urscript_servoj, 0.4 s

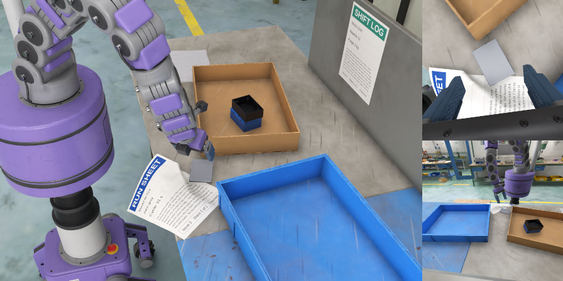R joints 41 16 10 31 39 7 35, 404 -189 119, 29 37 -88, 79 -61 0, 88. Torso joints 194. Base. Camera 207 -1153 978, 19 74 -64, 97 -25 -1
servoj([0.7182, 0.2715, 0.1721, 0.5372, 0.6781, 0.1236, 0.6149])
rq_move(16)
set_torso([0.194])
set_base([0.000, 0.000, 0.0000])

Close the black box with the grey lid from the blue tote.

servoj([0.6576, 0.2929, 0.1355, 0.5111, 0.6511, 0.1574, 0.5855])
set_base([0.000, 0.000, -0.0001])
